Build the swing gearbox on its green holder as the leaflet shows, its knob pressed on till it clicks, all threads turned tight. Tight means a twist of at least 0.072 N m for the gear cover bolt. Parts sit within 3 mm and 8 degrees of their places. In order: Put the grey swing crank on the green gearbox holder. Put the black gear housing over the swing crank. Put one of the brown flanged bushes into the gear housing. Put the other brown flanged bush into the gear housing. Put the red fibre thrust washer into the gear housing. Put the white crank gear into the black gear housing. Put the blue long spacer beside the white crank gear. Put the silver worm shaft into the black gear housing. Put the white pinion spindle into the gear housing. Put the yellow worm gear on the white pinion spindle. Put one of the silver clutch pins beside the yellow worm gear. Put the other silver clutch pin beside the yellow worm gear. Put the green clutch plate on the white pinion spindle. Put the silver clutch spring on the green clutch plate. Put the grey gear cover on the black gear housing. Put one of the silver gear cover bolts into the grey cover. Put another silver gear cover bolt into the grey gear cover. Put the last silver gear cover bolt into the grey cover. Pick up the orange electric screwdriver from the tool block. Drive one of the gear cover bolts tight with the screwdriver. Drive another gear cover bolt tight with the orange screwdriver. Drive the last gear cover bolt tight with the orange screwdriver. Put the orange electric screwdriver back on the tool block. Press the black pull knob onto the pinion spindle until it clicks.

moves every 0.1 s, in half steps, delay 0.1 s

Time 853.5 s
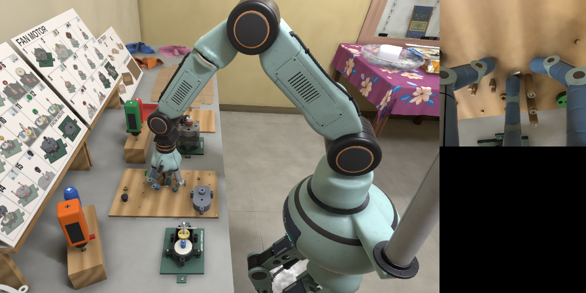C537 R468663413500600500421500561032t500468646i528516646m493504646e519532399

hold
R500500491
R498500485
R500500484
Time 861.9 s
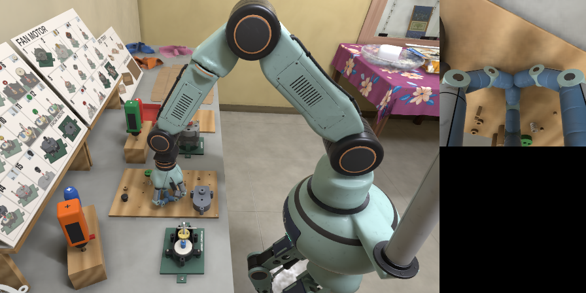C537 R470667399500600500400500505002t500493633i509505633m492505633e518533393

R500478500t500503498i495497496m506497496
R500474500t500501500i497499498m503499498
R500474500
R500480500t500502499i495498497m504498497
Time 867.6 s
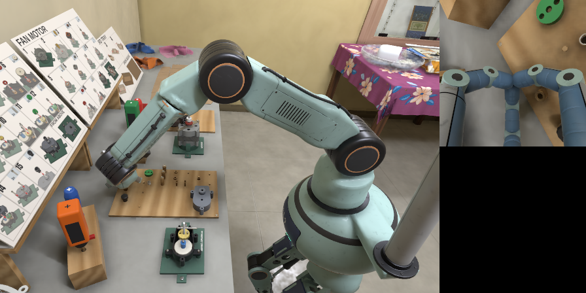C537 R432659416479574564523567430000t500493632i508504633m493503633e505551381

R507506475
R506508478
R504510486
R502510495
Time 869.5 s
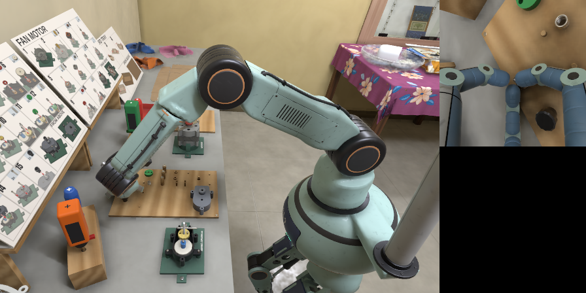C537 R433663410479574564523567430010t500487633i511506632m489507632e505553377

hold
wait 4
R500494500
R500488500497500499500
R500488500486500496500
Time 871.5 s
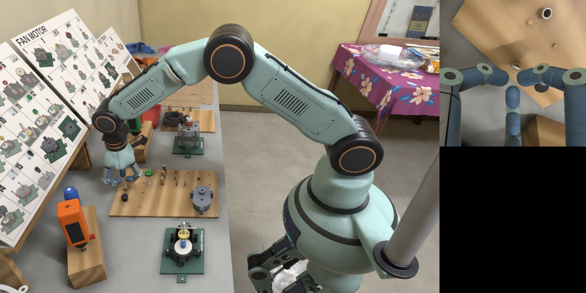C537 R434656409498600506531506405013t500486633i512507632m488507633e508547395

R500498500488500495500
hold
hold
hold
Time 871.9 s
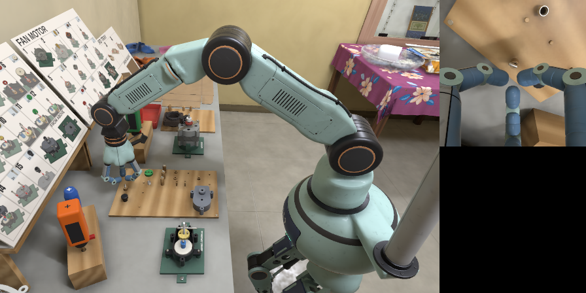C537 R434655409500600501531501405013t500486633i512507632m488507633e507548397

Rt500493500i506503500m494503500
hold
Ri505503500
hold
hold
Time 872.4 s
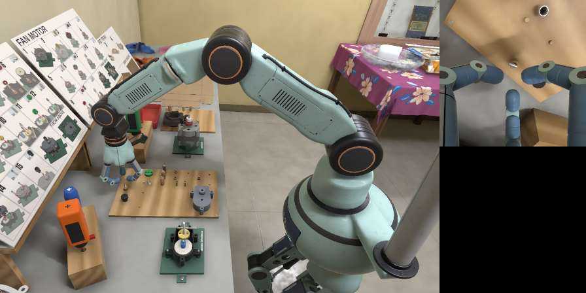C537 R434655409500600501531501405025t500479633i518510632m482510633e507548397

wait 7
R502514499
R501530497500502500500
R500536496
R500536496
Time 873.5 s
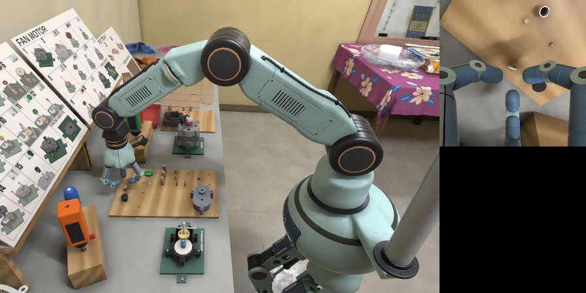C537 R434660408500600501530501405026t500479633i518511632m482510633e506551397

R503534496
R503528496
R502516495
hold
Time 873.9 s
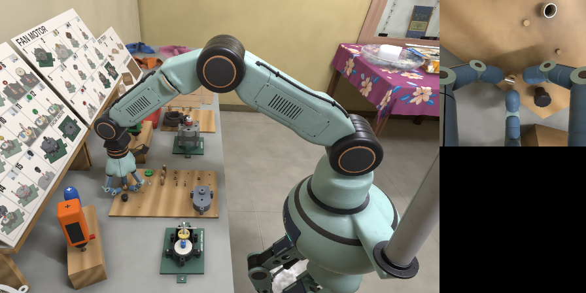C537 R434666407500600501530500405026t500479633i518511632m482510633e504554396

R501496497
R502494499
R502494499
R501494497
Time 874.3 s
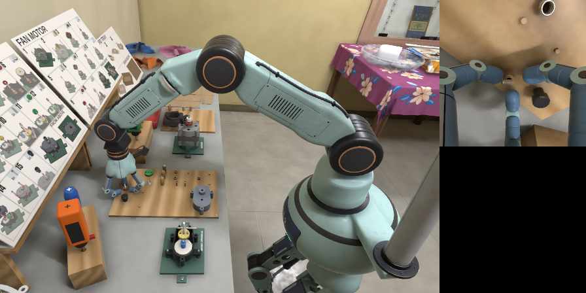C537 R435666407500600501530501405026t500479633i518511632m482510633e505553396

R501494497
R501494497
R501496497
R500496496
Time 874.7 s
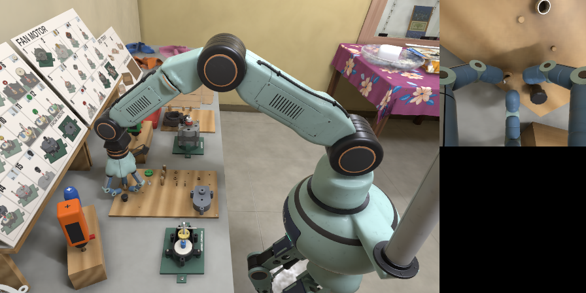C537 R435664406500600501530501405026t500479633i518511632m482510633e505552396

hold
R501498497
hold
R500498500
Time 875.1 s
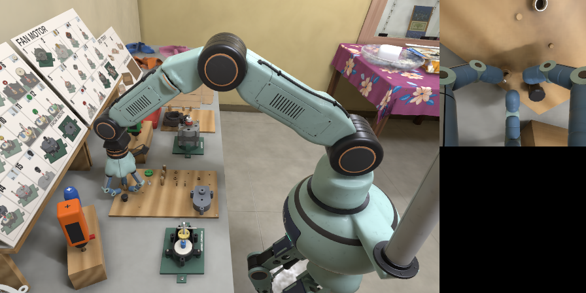C537 R435664405500600501530501405026t500479633i518511632m482510633e505552395

R500494500
R499488503
R497476504
R497466506
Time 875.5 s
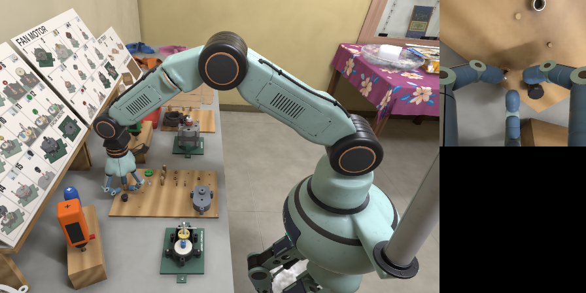C537 R435663406500600501530501405026t500479633i518511632m482510633e506551396

R498466513
R498476517
R496486514
hold
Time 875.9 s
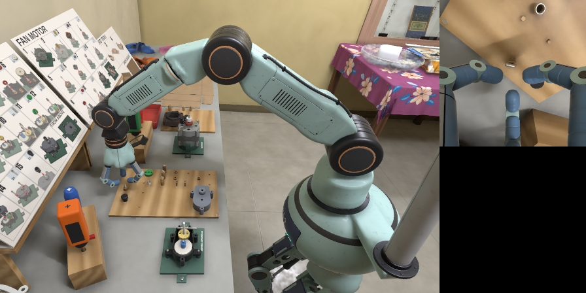C537 R434656408500600501530501405026t500479633i518511632m482510633e507548397

hold
hold
R501516497500488500500
R500532496500478500500
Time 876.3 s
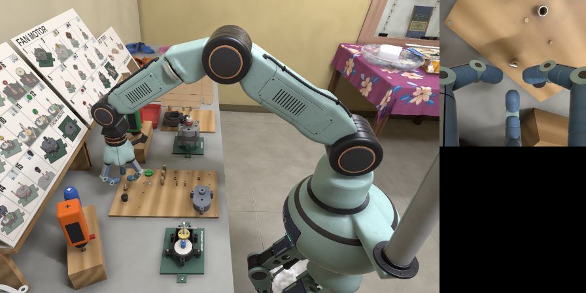C537 R434657409500600501534501406026t500479633i518511632m482510633e507549397

R500538496500482500500
R500538496500490500500
R503534494
R503528494
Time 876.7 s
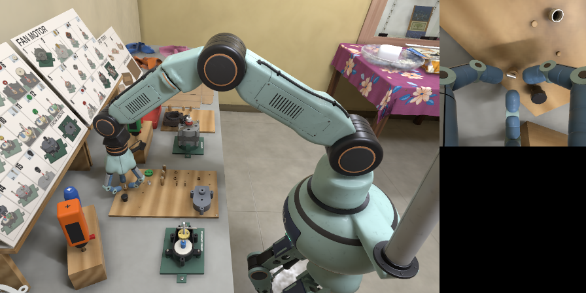C537 R434664408500600500542500409026t500479633i518511632m482510633e505552397

R503516496
R503504496
R503496496
R501494497
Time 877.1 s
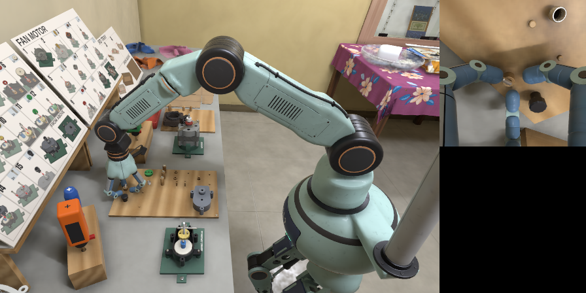C537 R435667406500600501542500409026t500479633i518511632m482510633e504554396

R499492498
R501492497
R501494497
R501496497
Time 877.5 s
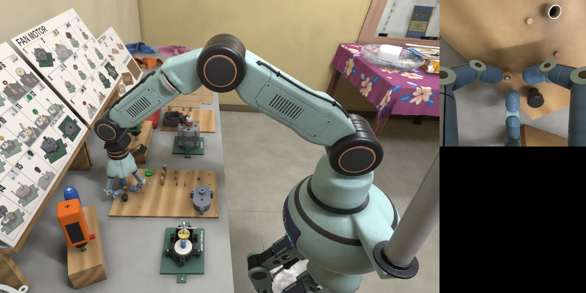C537 R435665406500600501542501409026t500479633i518511632m482510633e505553396

hold
R500498500
hold
hold
R499496503t500506500i495497500m505498500
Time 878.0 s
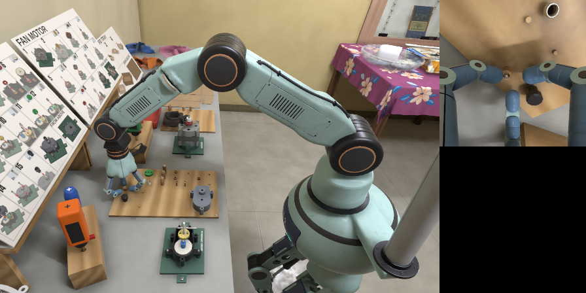C537 R435665406500600501542501409026t500479633i518511632m482510633e505552396

R497492506i491495500
R496492509t500505500i496498500m505498500
R498494508t500504500i495497500m505497500
R498498505t500504500m504497500
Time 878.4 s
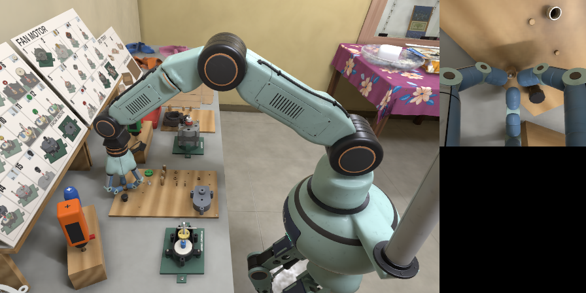C537 R434663407500600500542500409013t500485633i512507633m487508633e505552396

R497502504t500500499i499500499m501499499
R499506503t500504497i495497496m505497496
R500506500t500500499i499500500m501500500
R500506500t500504498i495497497m505497497
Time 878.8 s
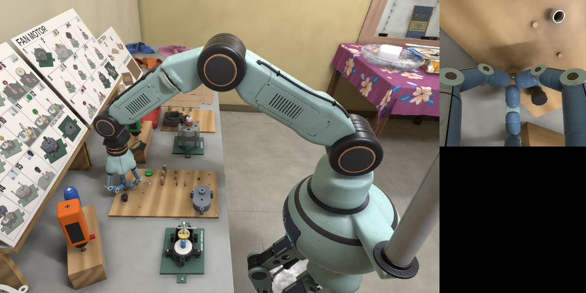C537 R434664408500600500542500409006t500488631i509505631m491505631e505553397

R500504500t500507496i491494493m509494493
R500504500t500510494i487492490m513492490
Rt500498503i503502503m498502503
R500502500
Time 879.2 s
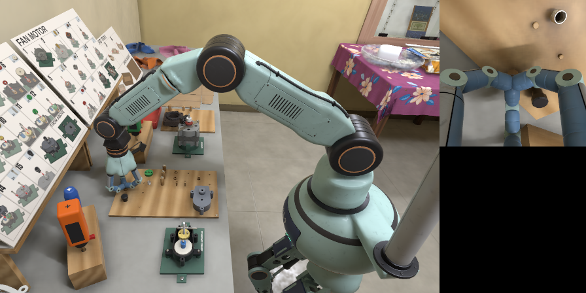C537 R434665408500600501542500409000t500492630i506503629m494503629e505553397

hold
Ri503502502
Ri503502503
Ri503503503
